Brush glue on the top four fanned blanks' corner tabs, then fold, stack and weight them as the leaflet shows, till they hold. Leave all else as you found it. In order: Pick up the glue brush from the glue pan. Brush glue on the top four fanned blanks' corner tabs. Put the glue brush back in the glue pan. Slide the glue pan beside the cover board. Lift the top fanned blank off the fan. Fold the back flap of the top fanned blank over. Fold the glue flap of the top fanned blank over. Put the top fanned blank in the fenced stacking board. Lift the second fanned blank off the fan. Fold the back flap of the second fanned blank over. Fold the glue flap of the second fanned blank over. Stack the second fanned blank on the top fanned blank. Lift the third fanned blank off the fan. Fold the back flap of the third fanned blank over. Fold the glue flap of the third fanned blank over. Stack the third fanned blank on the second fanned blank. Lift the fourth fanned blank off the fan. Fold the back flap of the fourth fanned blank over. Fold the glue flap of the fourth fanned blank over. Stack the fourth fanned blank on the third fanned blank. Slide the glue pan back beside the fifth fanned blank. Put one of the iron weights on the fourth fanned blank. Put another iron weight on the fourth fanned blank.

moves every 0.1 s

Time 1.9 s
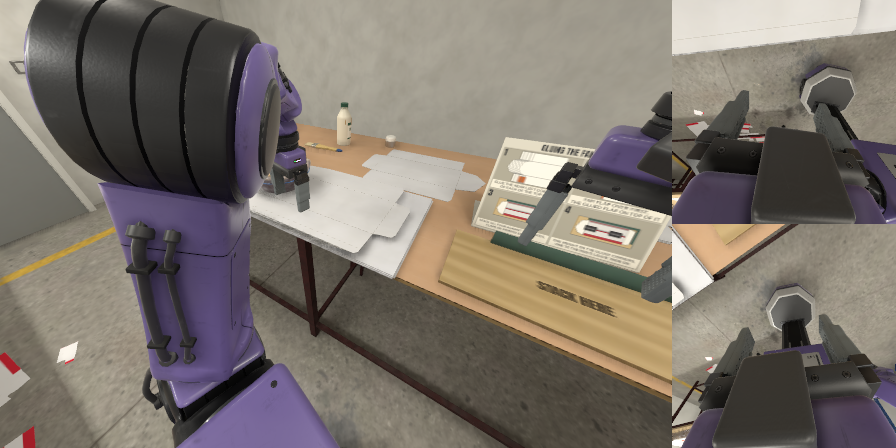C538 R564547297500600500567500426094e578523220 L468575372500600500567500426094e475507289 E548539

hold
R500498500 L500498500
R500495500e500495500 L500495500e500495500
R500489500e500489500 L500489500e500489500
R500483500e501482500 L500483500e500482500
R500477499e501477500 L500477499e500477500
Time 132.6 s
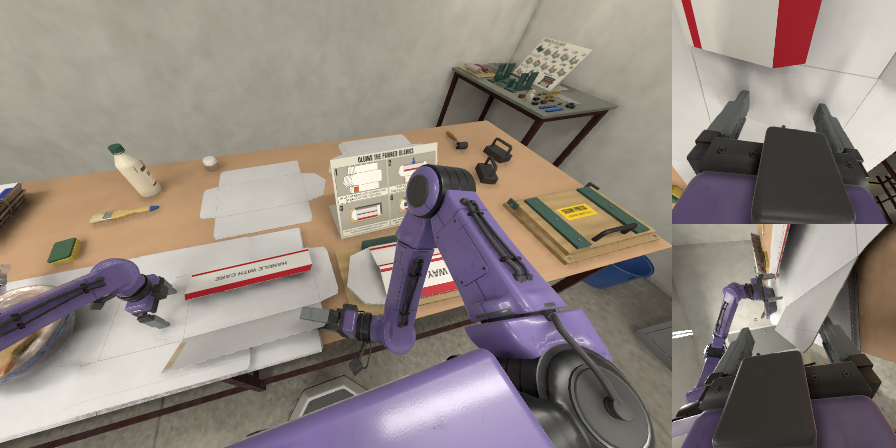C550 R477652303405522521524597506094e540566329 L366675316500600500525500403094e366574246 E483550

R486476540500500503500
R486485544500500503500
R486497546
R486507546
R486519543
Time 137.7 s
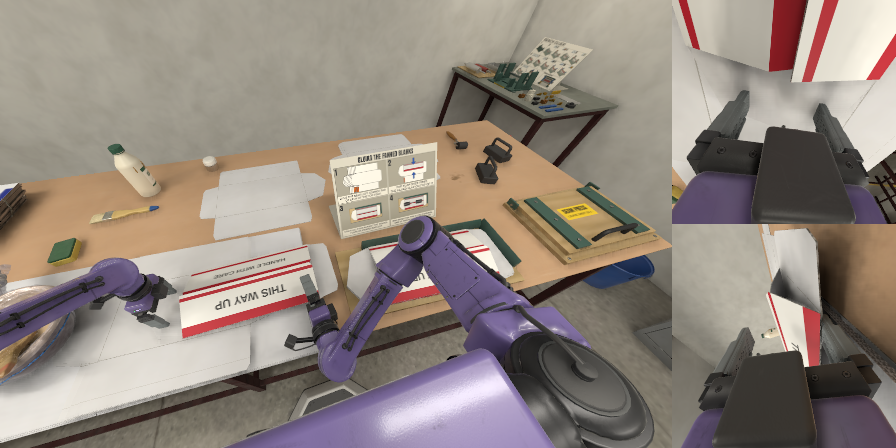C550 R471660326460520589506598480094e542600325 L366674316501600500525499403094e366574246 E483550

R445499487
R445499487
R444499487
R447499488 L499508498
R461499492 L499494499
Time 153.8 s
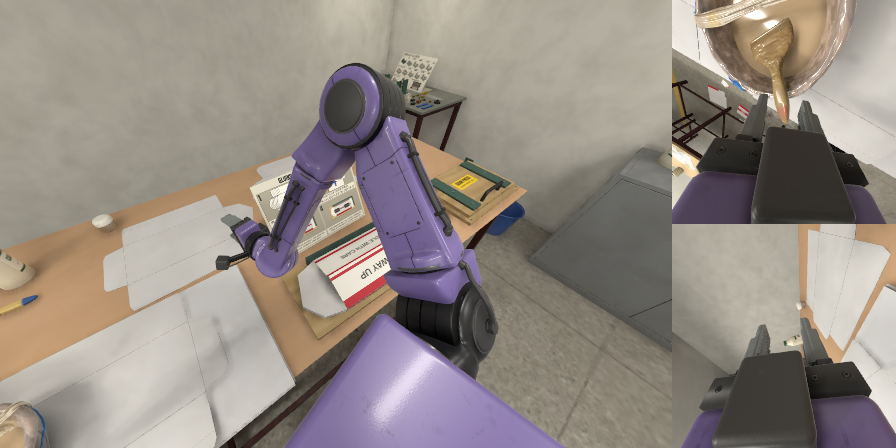C546 R422612361425521563516598487045e507528332 L349636237477594475563535570046e384551180 E450546

B500500569
L500500499 B500500574
L500500499 B500500577
R500500499 B500500581
B500500585
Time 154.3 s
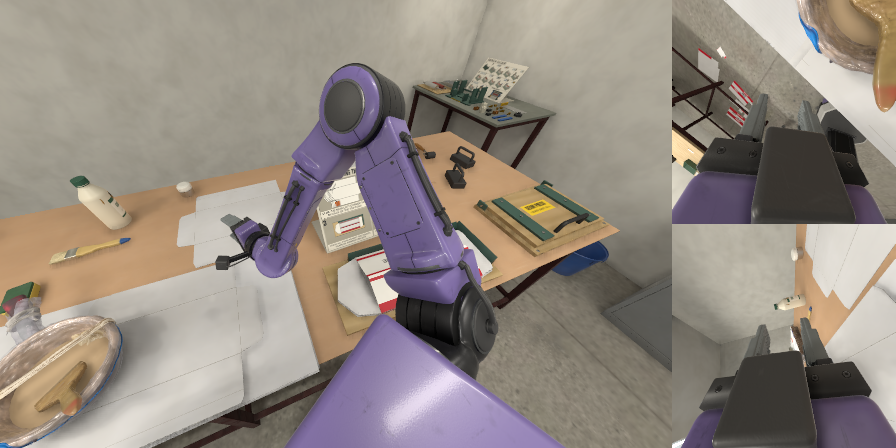C546 R422612361425521563516598487045e504528332 L349636237477594475563535570046e385551177 E450546

B500500588
R499499499 L500500499 B500500590
B500500591
B500500592
B500500592
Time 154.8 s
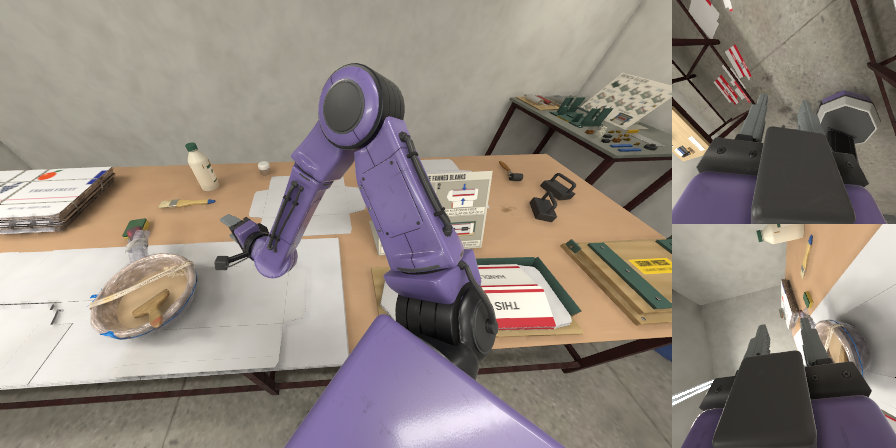C546 R422612361425521563516598487045e508528332 L349637236477594475563534570046e384551181 E450546

B500500592
B500500591
B500500589
R501500500 B500500586
B501500583
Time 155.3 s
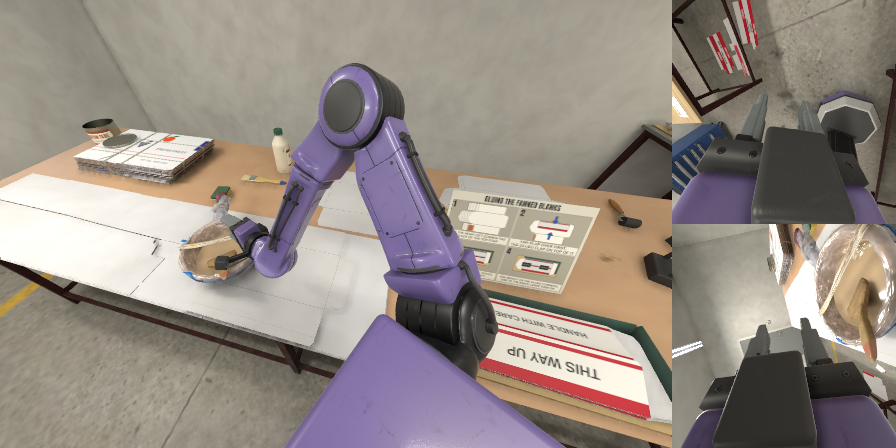C546 R422612361425521563516598487045e507528332 L349637237477594475563534570046e384551181 E450546

B501500579
B500500575
B499500571
L501499500 B500500566
R502499500 B500500560
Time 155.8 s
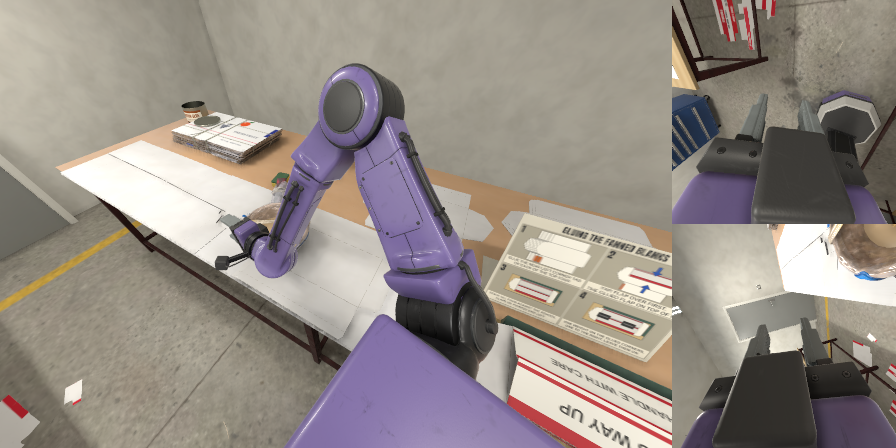C546 R422612361425521563516598487045e506528332 L349636237477594475563534570046e384551180 E450546

B500500553
L500500502 B500500547
B500500540
B500500533
R501500500 B500500526
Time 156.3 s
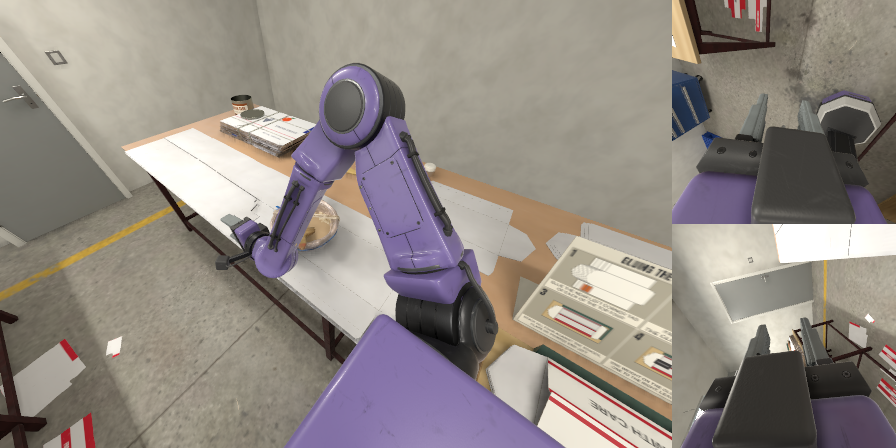C546 R422612361425521563516598487045e505528332 L349636237477594475563534570046e385551179 E450546

B500500518
R501500501 L501500501 B500500511
R502500501 L501499502
B497500501
R501500501 B491500499
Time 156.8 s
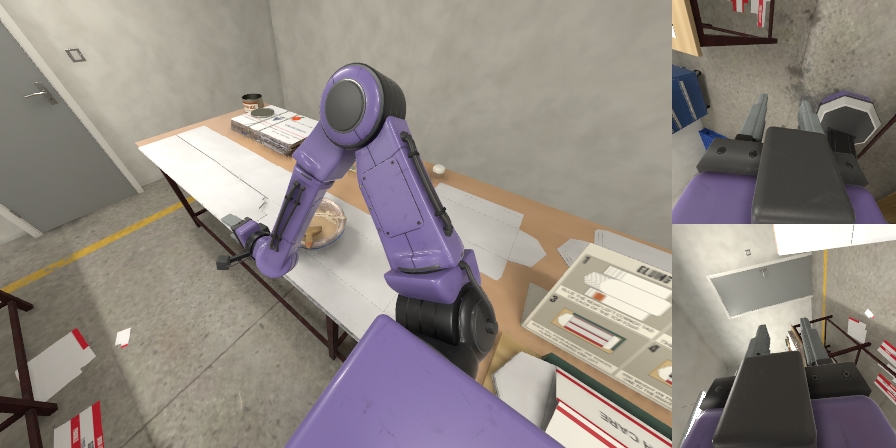C546 R423613361425521563516598487045e505528332 L350636237477594475563535570046e385550178 E450546

B485500499
B480500499
B474500499
B469500500
B464500500
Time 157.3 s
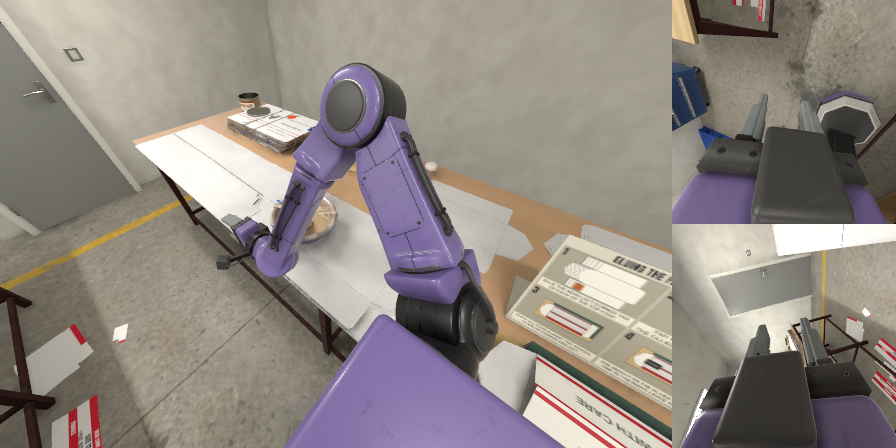C546 R423612361425521563516598487045e504528333 L350636237477594475563535570046e384550179 E450546

B459500500
B454500499
B449500499
B445500500
B441500500
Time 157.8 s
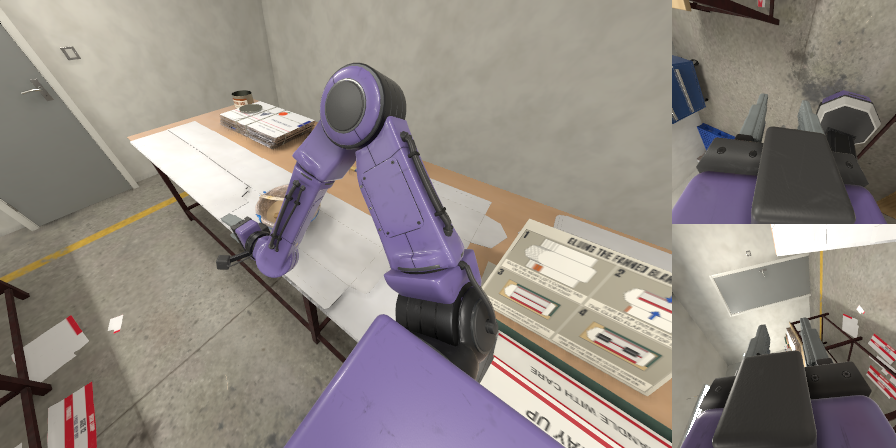C546 R423612361425521563516598487045e503528334 L349636237477594475563535570046e383550180 E450546

B437500500
B434500500
B431500500
B428500500
B425500500
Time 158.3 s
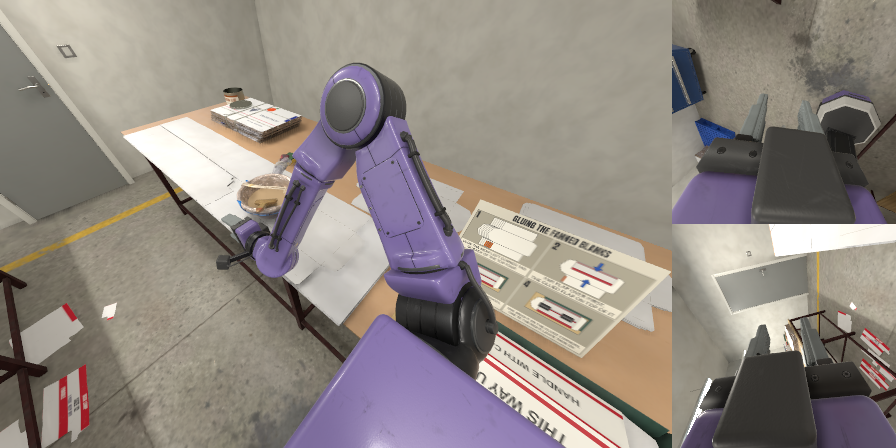C546 R423612361425521563516598487045e502528334 L350636237477594475563535570046e382550180 E450546

B423500500
B421500500
B420500500
B419500500
B419500500
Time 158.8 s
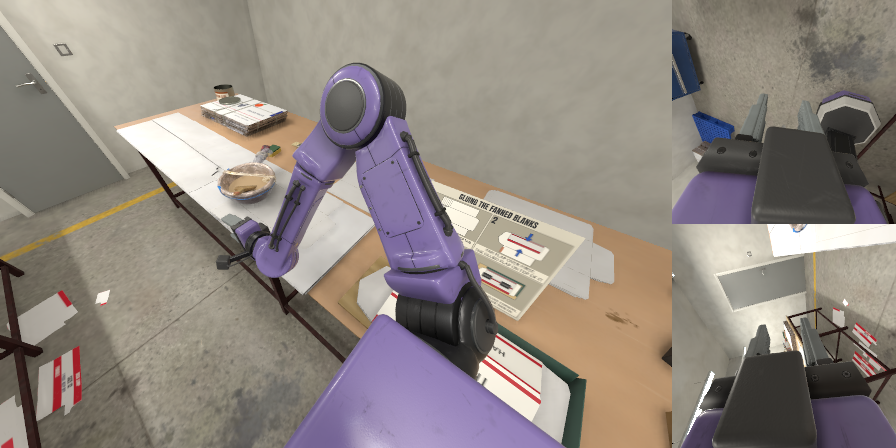C546 R423612361425521563516598487045e501528335 L349636237477594475563535570046e382550180 E450546

B419500500
L500500500 B419500500
B419500500
B420500500
B422500500
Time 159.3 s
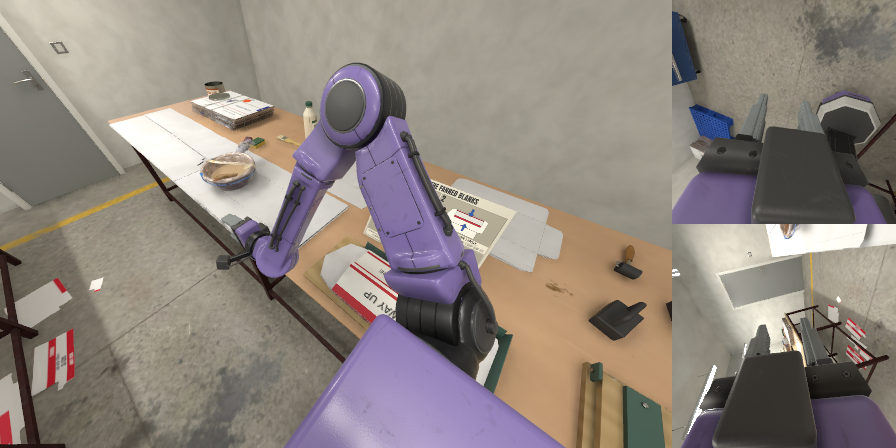C546 R423612361425520563516598487045e501528335 L349636237476594475563535570046e382550181 E450546

B424500500
B426500500
B428500500
B431500500
B434500500
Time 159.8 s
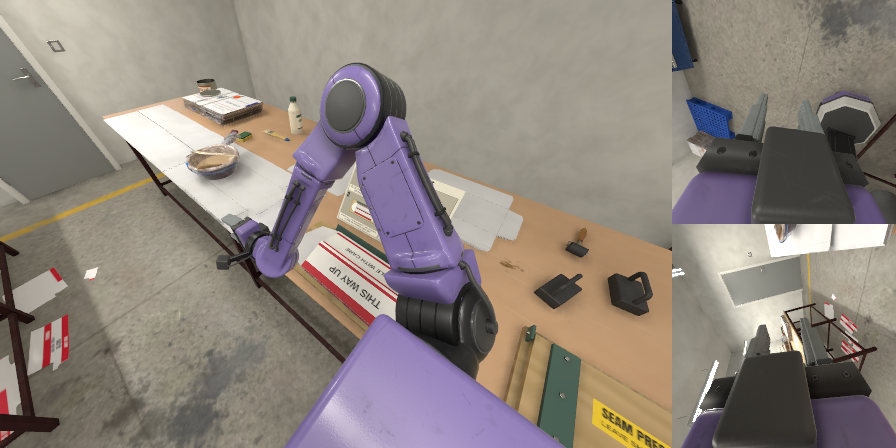C546 R423612361425520563516598487045e502528334 L349636237476594475563535570046e382551180 E450546

B438500500
B442500500
B446500500
B450500500
B455500500
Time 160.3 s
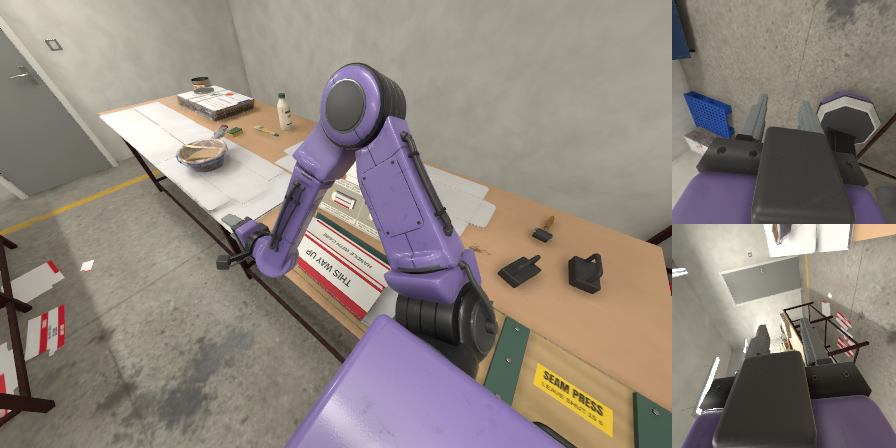C546 R423612361425520563516598487045e503528334 L349636237476594475563535570046e383551180 E450546

B460500500
B465500500
R499501501 B470500500
B475500500
B481500500
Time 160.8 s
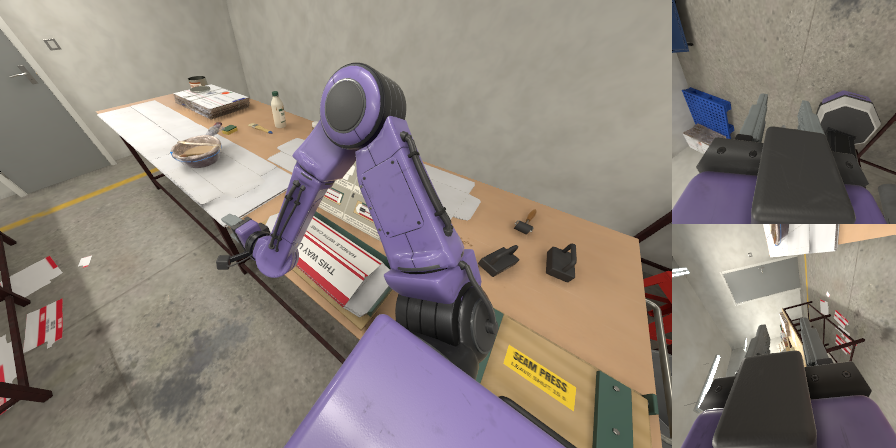C546 R423612361425520563516598487045e503528333 L349636237476594475563535570046e384551179 E450546

B487500500
B492500500
B497500498
B500500489
B501500476
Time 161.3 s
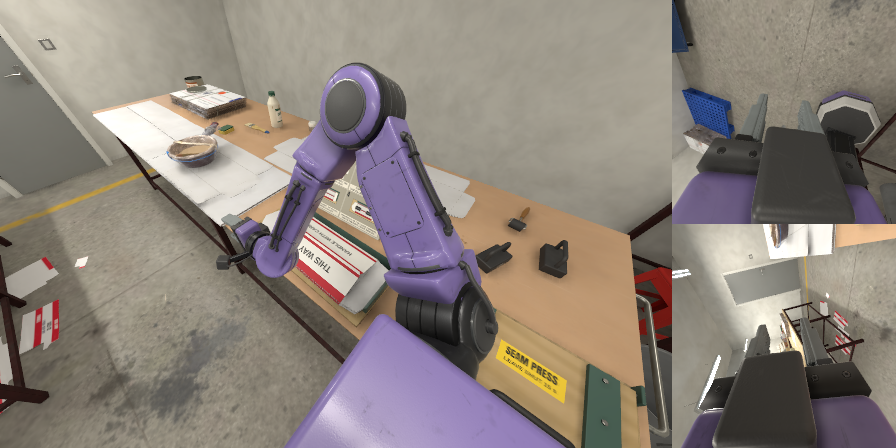C546 R423612361425521563516598487045e504528332 L349636237477594475563534570046e386551177 E450546

L500500502 B500500460
R503500502 B500500447
L502499502 B500500435
L501499502500501500500 B500500427
R501500501 B500500422
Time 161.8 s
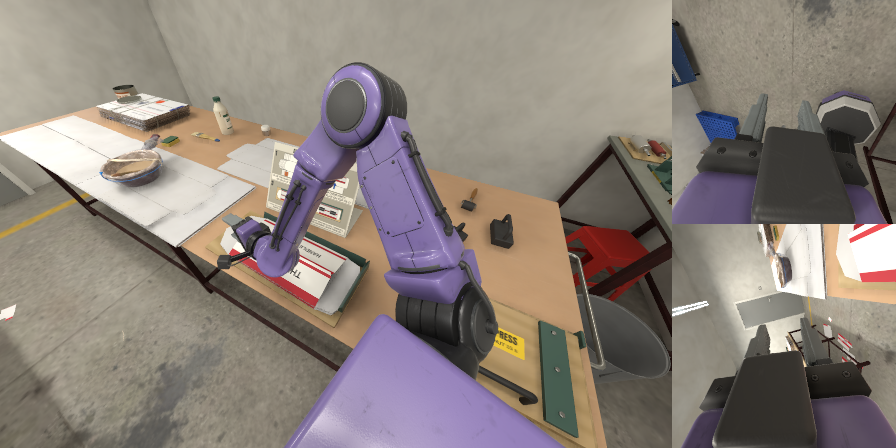C546 R423612361425521563516598487045e502528332 L349636238477594475563534569046e386550175 E450546

L500500501 B500500420
B500500420
B500500423
B500500430
B500500440
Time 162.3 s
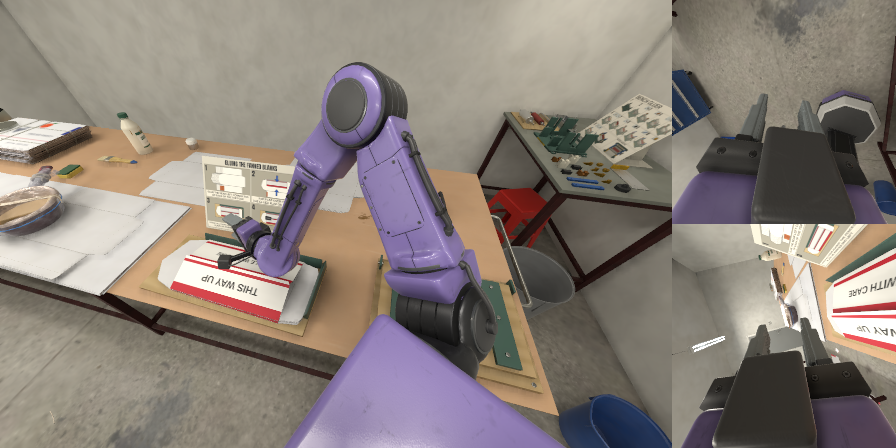C546 R423612361425521563516598487045e503527332 L349636238476594475564534569046e386550175 E450546

L500500498 B500500453
B500500466
R499499498 B500500481
R498500498 L500500498
R498500498 L500500498500499500500
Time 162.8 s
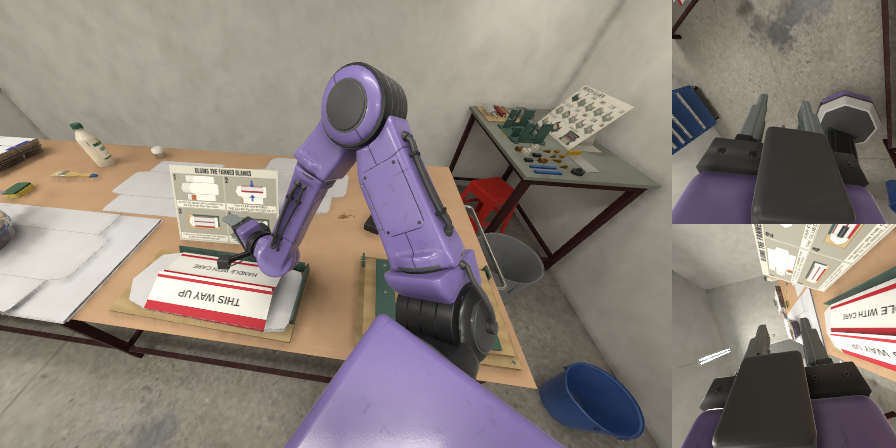C546 R423612361425521563516598487045e505527332 L349636237476594475563534569046e385550178 E450546

Le499504497
hold
L500500500
hold
hold
R516502521
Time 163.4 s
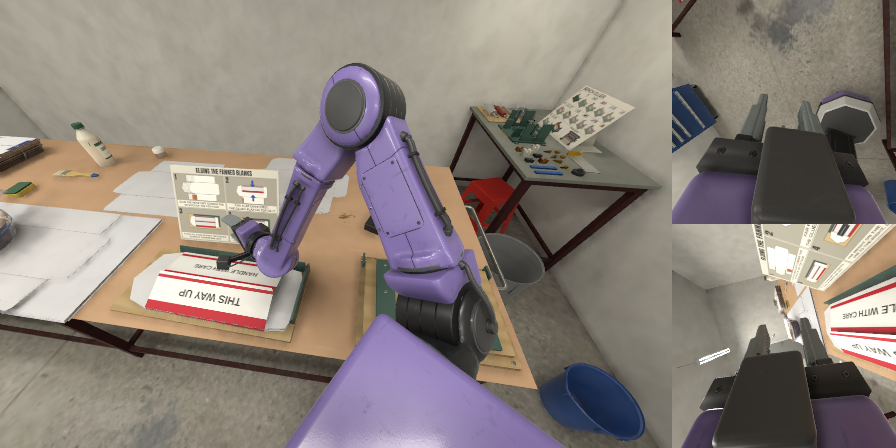C546 R423612361425521563516598487045e504528332 L349636237477594475563535570046e385552177 E450546

R531504543
R545506562
R550507567
R551508567
R550507566501501499500e543511516
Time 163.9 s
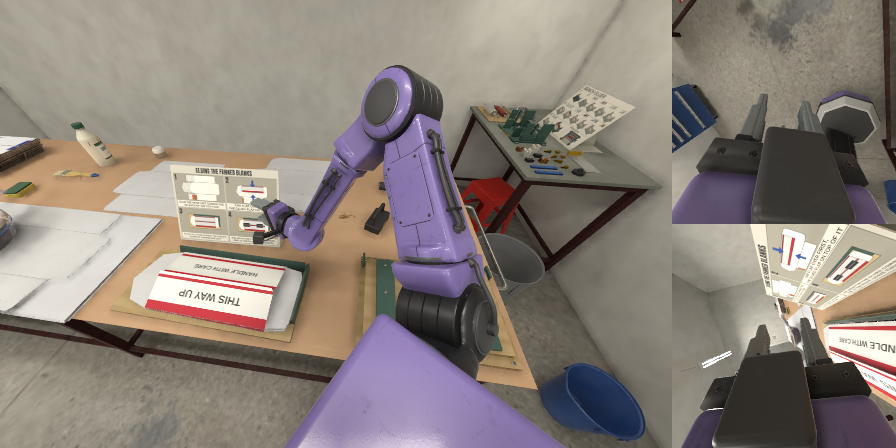C546 R438614383425520563515598487045e521530340 L349636237477594475563535570046e384552177 E450546

R548507565e539513513
R548507563e537514512
R551509559e537517511
R554510554
R557512546
